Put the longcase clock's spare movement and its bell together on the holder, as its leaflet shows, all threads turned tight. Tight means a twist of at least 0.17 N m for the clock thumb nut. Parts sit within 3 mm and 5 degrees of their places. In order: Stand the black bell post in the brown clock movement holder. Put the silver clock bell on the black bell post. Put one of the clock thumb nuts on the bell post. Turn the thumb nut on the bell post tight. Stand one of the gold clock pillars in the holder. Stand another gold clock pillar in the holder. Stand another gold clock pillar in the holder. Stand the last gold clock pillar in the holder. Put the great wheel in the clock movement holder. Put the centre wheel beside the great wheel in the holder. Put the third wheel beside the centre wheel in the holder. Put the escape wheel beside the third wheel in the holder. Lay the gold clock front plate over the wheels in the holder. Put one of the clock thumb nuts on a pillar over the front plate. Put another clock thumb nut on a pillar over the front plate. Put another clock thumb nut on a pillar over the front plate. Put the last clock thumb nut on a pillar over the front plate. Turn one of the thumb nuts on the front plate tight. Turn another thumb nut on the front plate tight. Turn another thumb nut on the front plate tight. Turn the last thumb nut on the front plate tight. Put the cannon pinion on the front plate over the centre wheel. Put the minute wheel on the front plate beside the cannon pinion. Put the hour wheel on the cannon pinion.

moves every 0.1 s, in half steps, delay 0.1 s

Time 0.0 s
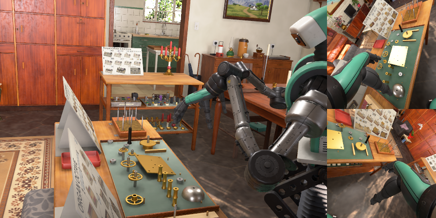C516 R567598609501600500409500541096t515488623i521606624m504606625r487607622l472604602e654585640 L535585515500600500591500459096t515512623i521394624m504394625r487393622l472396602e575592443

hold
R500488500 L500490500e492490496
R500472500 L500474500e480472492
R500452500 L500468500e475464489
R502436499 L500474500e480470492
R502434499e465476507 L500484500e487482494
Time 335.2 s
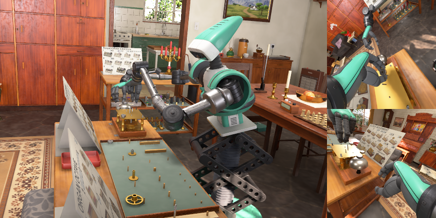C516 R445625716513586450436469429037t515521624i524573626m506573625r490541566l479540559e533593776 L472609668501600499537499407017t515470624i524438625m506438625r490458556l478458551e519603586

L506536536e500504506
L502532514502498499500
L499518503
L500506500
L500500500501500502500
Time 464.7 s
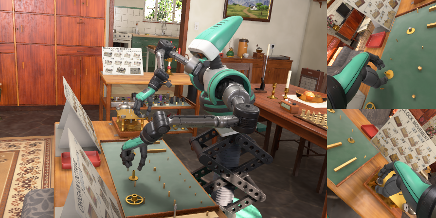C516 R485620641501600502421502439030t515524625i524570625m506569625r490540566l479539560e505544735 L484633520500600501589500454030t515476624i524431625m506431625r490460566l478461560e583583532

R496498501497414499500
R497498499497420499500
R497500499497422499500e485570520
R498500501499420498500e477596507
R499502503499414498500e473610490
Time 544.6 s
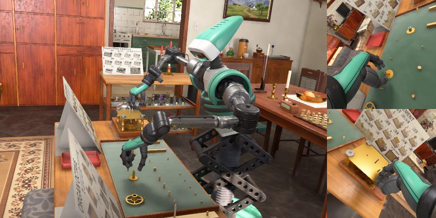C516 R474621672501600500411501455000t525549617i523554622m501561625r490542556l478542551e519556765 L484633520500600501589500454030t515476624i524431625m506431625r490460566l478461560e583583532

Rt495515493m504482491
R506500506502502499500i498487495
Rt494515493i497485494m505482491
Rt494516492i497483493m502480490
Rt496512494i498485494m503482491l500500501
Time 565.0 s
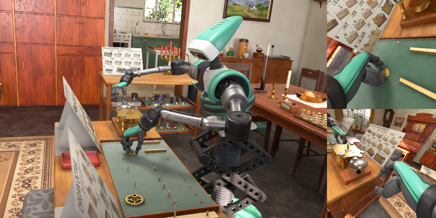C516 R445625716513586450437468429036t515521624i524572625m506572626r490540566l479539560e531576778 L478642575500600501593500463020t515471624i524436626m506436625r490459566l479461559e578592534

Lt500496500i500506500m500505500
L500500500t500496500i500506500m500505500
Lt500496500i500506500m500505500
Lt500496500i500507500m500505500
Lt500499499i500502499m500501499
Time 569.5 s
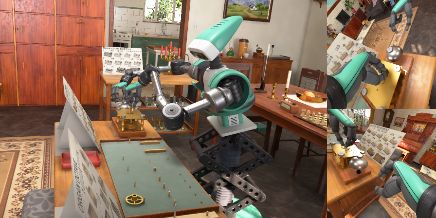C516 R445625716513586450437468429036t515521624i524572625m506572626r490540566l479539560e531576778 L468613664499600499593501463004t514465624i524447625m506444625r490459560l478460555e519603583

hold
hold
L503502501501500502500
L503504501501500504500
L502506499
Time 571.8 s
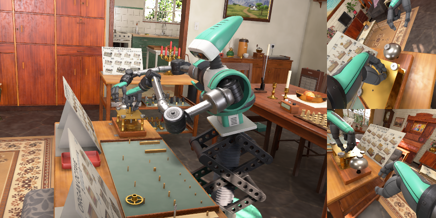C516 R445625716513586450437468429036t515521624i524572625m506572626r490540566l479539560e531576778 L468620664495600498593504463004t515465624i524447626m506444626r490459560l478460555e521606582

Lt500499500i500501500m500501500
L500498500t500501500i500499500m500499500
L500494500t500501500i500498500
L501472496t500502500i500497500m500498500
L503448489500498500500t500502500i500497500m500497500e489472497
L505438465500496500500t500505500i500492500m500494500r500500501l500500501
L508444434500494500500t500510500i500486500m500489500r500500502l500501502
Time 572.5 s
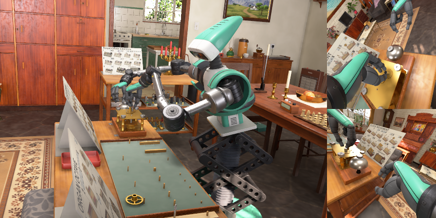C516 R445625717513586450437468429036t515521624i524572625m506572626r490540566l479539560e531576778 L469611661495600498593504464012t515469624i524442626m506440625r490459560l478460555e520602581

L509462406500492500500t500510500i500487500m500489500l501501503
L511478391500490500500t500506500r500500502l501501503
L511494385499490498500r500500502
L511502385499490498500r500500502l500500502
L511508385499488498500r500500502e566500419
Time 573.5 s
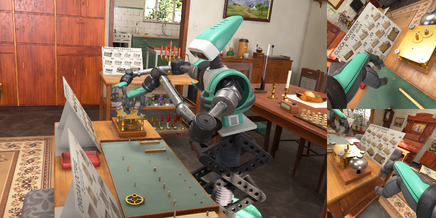C516 R445625716513586450437468429036t515521624i524572625m506572626r490540566l479539560e531576778 L475609607497600498598503481034t515478624i524429626m506429625r490460566l478461560e547601547

L511514385500488500500
L513514386500488500500
L513516386499490498500
L511516387499490498500
L511516387502490499500
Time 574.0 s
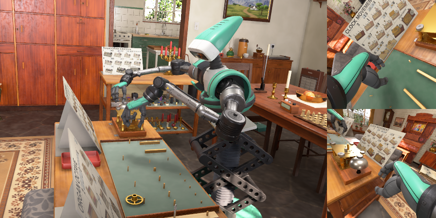C516 R445625716513586450437468429036t515521624i524572625m506572626r490540566l479539560e531576778 L478614578498600498600502490034t515478624i524429626m506429625r490460566l478461560e571592535

L511514387502488499500
L511514387500488500500
L511514387500490500500e543416503
L513516386499490498500
L513516384500488500500
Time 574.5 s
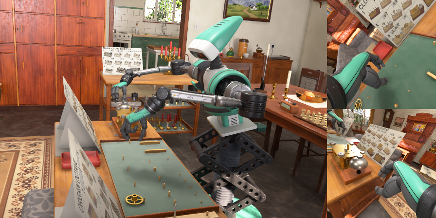C516 R445625716513586450437468429036t515521624i524572625m506572626r490540566l479539560e531576778 L481618548499600500600501500034t515478624i524429626m506429625r490460566l478461560e588570532

L513518386500488500500
L511516387500490500500
L511516387499490498500
L511516387499490498500
L514518388500488500500
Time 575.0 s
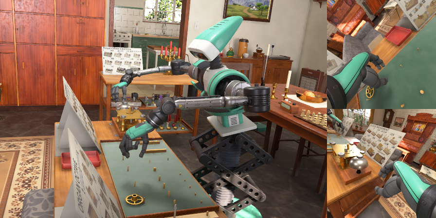C516 R445625716513586450437468429036t515521624i524572625m506572626r490540566l479539560e531576778 L485623515499600500599501511034t515478624i524429626m506429625r490460566l478461560e591565533

L514522388502488499500
L512524389500488500500
L510526396500490500500
L509528413499492498500
L507530432499494498500
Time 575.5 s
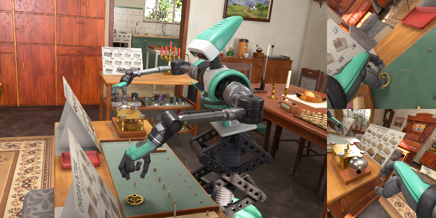C516 R445625716513586450437468429036t515521624i524572625m506572626r490540566l479539560e531576778 L488629488500600501598500520034t515478624i524429626m506429625r490460566l478461560e585577532

L503530459
L503528482498498501500
L501518496
hold
hold
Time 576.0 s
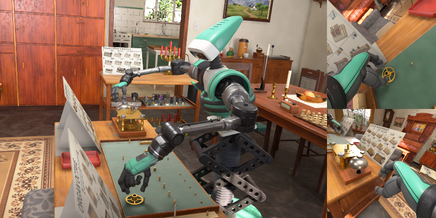C516 R445625716513586450437468429036t515521624i524572625m506572626r490540566l479539560e531576778 L488634483500600501598500521034t515478624i524429626m506429625r490460566l478461560e582582532

hold
hold
L503512501
L503522501
L503524501
L500518500
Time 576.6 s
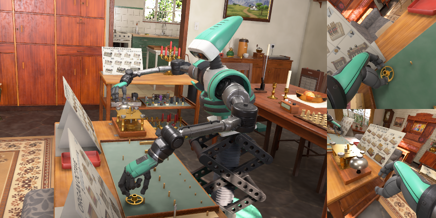C516 R445625716513586450437468429036t515521624i524572625m506572626r490540566l479539560e531576778 L488637483500600501598500521034t515478624i524429626m506429625r490460566l478461560e582582532

L500516500
L500514500
L500508500
hold
hold
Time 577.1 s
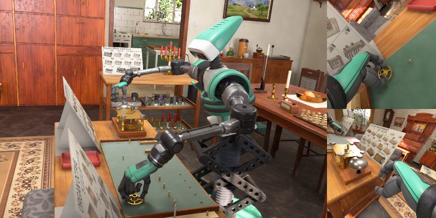C516 R445625716513586450437468429036t515521624i524572625m506572626r490540566l479539560e531576778 L488641483500600501598500521034t515478624i524429626m506429625r490460566l478461560e581584532

Lt500497500i500504500m500503500
Lt500494500i500506500m500505500
Li500506500m500505500
Lt500495500i500507500m501505500
Lt500495500i500507500m501505500
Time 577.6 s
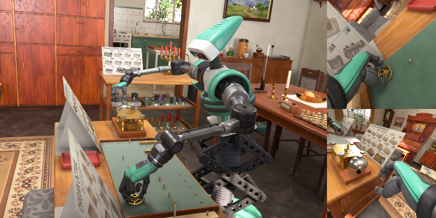C516 R445625716513586450437468429036t515521624i524572625m506572626r490540566l479539560e531576778 L488641483500600501598500521023t515472625i524435626m506434625r490460566l478461560e581584532

Lt500496500i500507500m500505500
Lt500496500i500507500m500505500
Lt500495500i500507499m500505500
Lt500500499i499501499m500505500
Lt500496499i499504499m500501499
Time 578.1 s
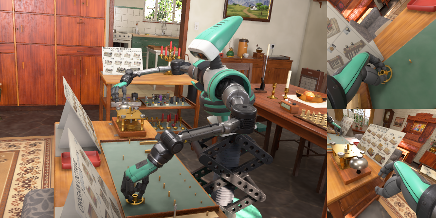C516 R445625716513586450437468429036t515521624i524572625m506572626r490540566l479539560e531576778 L488641483500600501598500521011t515469625i525444626m507441626r490460566l478461560e581584532

Lt501492497i499505498m500502498r500500498l501500498
Lt501493499i499504499m500501499r500500497
L500498500i499503499r500500497l501500497
L500492500r500500497
L501482502r500499498l500500498
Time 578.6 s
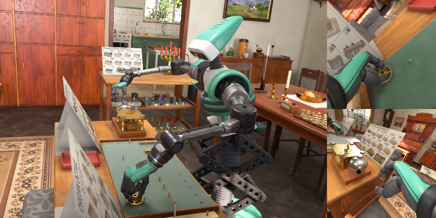C516 R445625716513586450437468429036t515521624i524572625m506572626r490540566l479539560e531576778 L488641483500600501598500521011t514468625i524444626m507441626r490460562l479461557e581584532

L499474504
L499468511
L496466527500502500500
L495466544500504500500
L492466566500508500500t502494498m499503498r500500499l500499499
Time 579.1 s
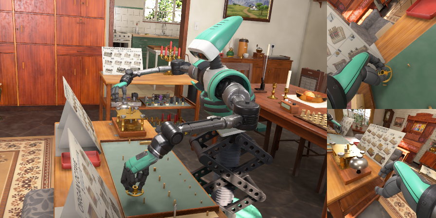C516 R445625716513586450437468429036t515521624i524572625m506572626r490540566l479539560e531576778 L488633488500600501598500520011t514468625i524444626m507441626r490459561l479461556e584578532

L490466583500510500500t502493498i499504499
L488468599500510500500r500499499l500499499
L487472607502510499500r500499499
L488476609502510499500i499505498l500500499
L486478610500512500500
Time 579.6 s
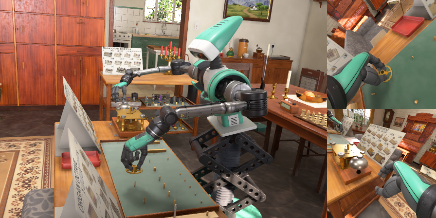C516 R445625716513586450437468429036t515521624i524572625m506572626r490540566l479539560e531576778 L485626510500600500599500513010t515468625i524444626m506441625r490458560l478459554e589568532

L486478610500512500500
L488478609502512499500
L487480607502510499500
L487480607501510502500
L486480610501512502500
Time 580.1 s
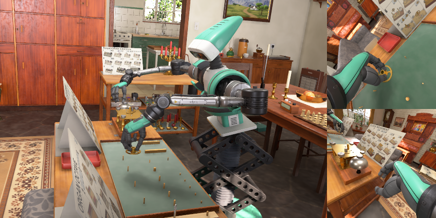C516 R445625716513586450437468429036t515521624i524572625m506572626r490540566l479539560e531576778 L481621539500600500600500503010t515468625i524444626m506442625r490458560l478460554e589566532

L486480610502512499500
L488482609502510499500e452584501
L487482607500510500500e444582508
L486480610500512500500
L486480610502512499500
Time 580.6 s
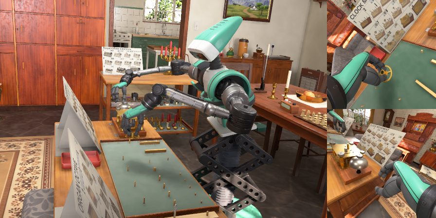C516 R445625716513586450437468429036t515521624i524572625m506572626r490540566l479539560e531576778 L477616570500600500600500492010t515468625i524444626m506442625r490458560l478460554e576588533

L488482611502510499500
L488482609500510500500
L486480612500512500500
L486480612500512500500
L488480611500512500500
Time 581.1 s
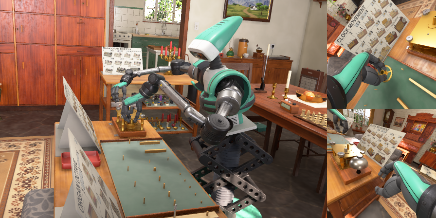C516 R445625716513586450437469429036t515521624i524572625m506572626r490540566l479539560e531576778 L473611599501600500598499482010t515468625i524444626m506442625r490458560l478460554e554600543

L488482609500512500500
L488482609502510499500
L486482610503510501500
L488484611501512502500
L488486609500512500500
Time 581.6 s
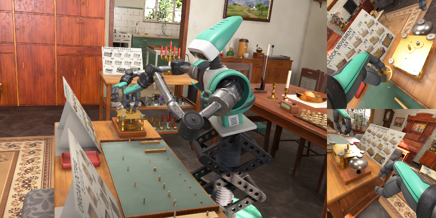C516 R445625716513586450437469429036t515521624i524572625m506572626r490540566l479539560e531576778 L469607627500600500596500472010t515468625i524444626m506442625r490458560l478460554e533602559

L487488607500510500500t500493498m500501500r500500499
L488490603501510502500
L491498587501508502500
L495504567502506499500e476492542
L497512541502504499500
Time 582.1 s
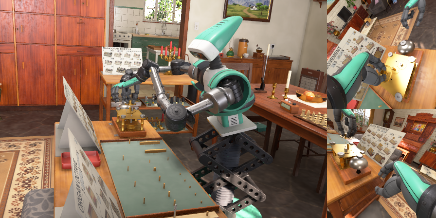C516 R445625717513586450437468429036t515521624i524572625m506572626r490540566l479539560e531576778 L466606650501600500594499465010t513467624i524444626m506441625r490458559l478460554e522600574

L497516522501504502500t502494499m500503499
L499514511
hold
hold
hold
Lt503493498
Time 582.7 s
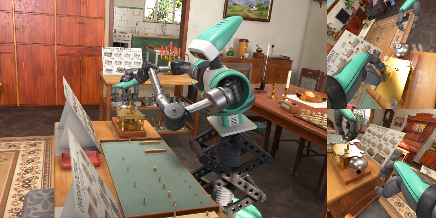C516 R445625716513586450437468429036t515521624i524572625m506572626r490540566l479539560e531576778 L466608655500600500593500463010t514468625i524444626m506441625r490458559l478460554e520601578

hold
hold
L500502500
L501502502503500501500
L501502502
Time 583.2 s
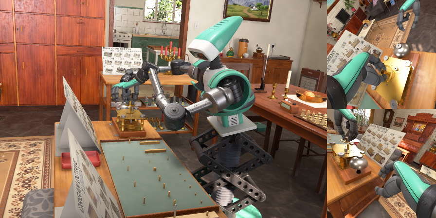C516 R445625716513586450437468429036t515521624i524572625m506572626r490540566l479539560e531576778 L466609655500600500593500463010t515467624i524444626m506441625r490458559l478460554e521601577

hold
hold
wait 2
L498502501
L498506501498500501500
L501506502
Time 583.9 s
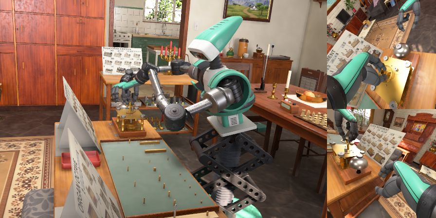C516 R445625716513586450437468429036t515521624i524572625m506572626r490540566l479539560e531576778 L465609655500600501593501463010t515467624i524444626m506441625r490458559l478460554e521601577

L503506501
L500506500
L499506498
L500506500
L502508499
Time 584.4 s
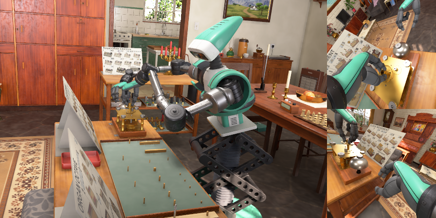C516 R445625716513586450437468429036t515521624i524572625m506572626r490540566l479539560e531576778 L466610655499600501593501463010t515468624i524444626m506441625r490458559l478460554e521602577

hold
L500510500
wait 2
L500502500499500498500
L500496500
L500490500
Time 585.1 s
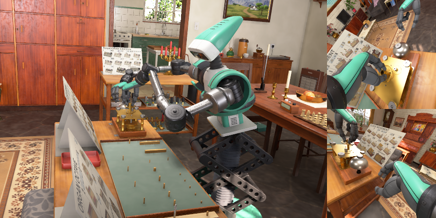C516 R445625716513586450437468429036t515521624i524572625m506572626r490540566l479539560e531576778 L466610655500600501593501463010t515468624i524444626m506441625r490458559l478460554e521602578

L502486499
L502488499
hold
hold
hold
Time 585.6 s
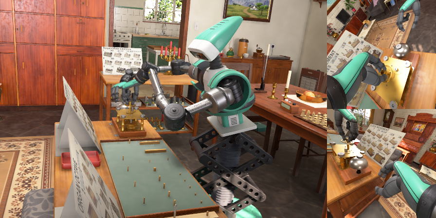C516 R445625716513586450437468429036t515521624i524572625m506572626r490540566l479539560e531576778 L466609655500600500593500463010t515468624i524444626m506441625r490458559l478460554e521601578

hold
L500500500497500499500
L501500502497500497500
L501500502
hold
hold
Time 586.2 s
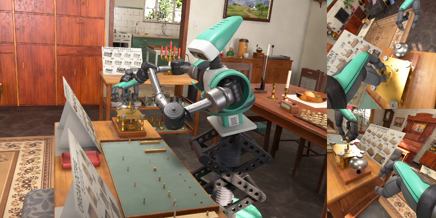C516 R445625716513586450437468429036t515521624i524572625m506572626r490540566l479539560e531576778 L466609655501600499593499463010t515468624i524444626m506441625r490458559l478460554e520601579

L500500500499500498500
hold
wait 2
L502502499
L502506499
L501506497
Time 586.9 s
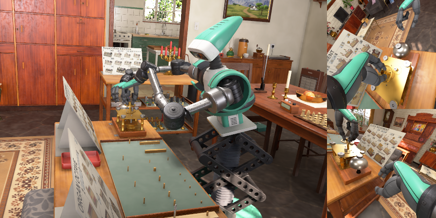C516 R445625716513586450437468429036t515521624i524572625m506572626r490540566l479539560e531576778 L466609655502600499593498463010t515468624i524444626m506441625r490458559l478460554e520601579

L499506498
L500506500
L500506500
L500506500
L500510500
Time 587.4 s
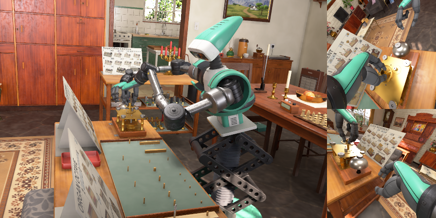C516 R445625716513586450437468429036t515521624i524572625m506572626r490540566l479539560e531576778 L466610655502600499593498463010t515468624i524444626m506442625r490458559l478460554e520601578

Lt501493498i499504499
hold
hold
L500502500
L500496500
L500490500
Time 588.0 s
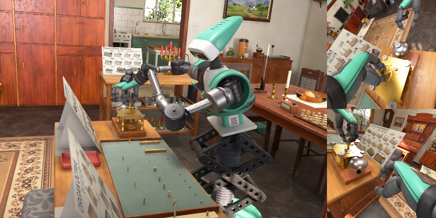C516 R445625716513586450437468429036t515521624i524572625m506572626r490540566l479539560e531576778 L466610655502600499593498463010t514468624i524444626m506442625r490458559l478460554e520601579

L502486499t501494499
L502488499r500500501
Ll501500501
hold
hold
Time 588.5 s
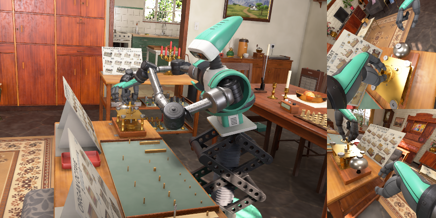C516 R445625716513586450437468429036t515521624i524572625m506572626r490540566l479539560e531576778 L466609655502600499593498463010t514468625i524444626m506442625r490458560l479460554e520600579

hold
L500500500504500499500
L500502500
L499502498504500499500
hold
hold
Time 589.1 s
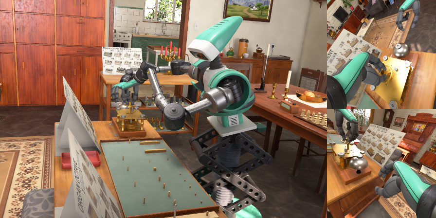C516 R445625716513586450437468429036t515521624i524572625m506572626r490540566l479539560e531576778 L465609655503600501593498463010t514468625i524444626m506442625r490458560l479460554e520601579

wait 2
L500502500
L502504499
L503506501
L503506501
L500506500
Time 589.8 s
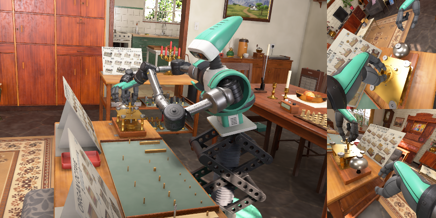C516 R445625716513586450437468429036t515521624i524572625m506572626r490540566l479539560e531576778 L466610655503600501593498463010t514468625i524444626m506442625r490458560l479460554e521602578

L500506500
L500506500
L502508499
hold
L500510500t502493498
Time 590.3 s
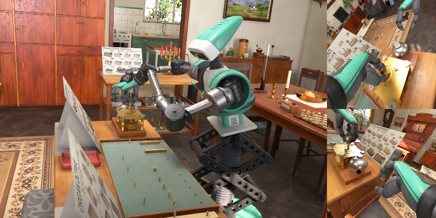C516 R445625716513586450437468429036t515521624i524572625m506572626r490540566l479539560e531576778 L466610655502600502593499463010t514468625i524445626m506442625r490458560l479460554e521602578

hold
Ll500500499
Lr500500499
hold
L501508497
L501502497
L500494500
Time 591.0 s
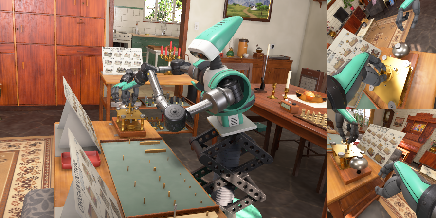C516 R445625716513586450437468429036t515521624i524572625m506572626r490540566l479539560e531576778 L466610655502600502593499463010t514468624i524445626m506442625r490458559l479460554e521602578

L500488500
L502486499
L502490499t502494499r500500501
Ll500500501
hold
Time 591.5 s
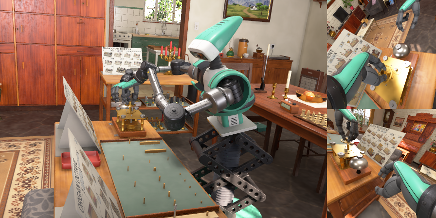C516 R445625716513586450437468429036t515521624i524572625m506572626r490540566l479539560e531576778 L466608655503600501593498463010t515468625i524444626m506442625r490458560l479460554e520601579

L500498500m500501499
hold
hold
hold
L500502500499500498500
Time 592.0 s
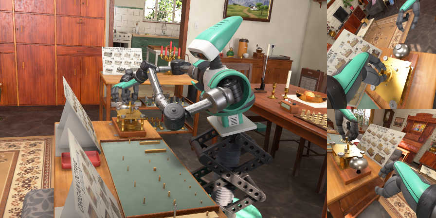C516 R445625716513586450437468429036t515521624i524572625m506572626r490540566l479539560e531576778 L466608655503600501593498463010t515468625i524444626m506441625r490458560l478460554e520601579

L499504503
L499504503499500498500
L500504500
L500504500
L500506500
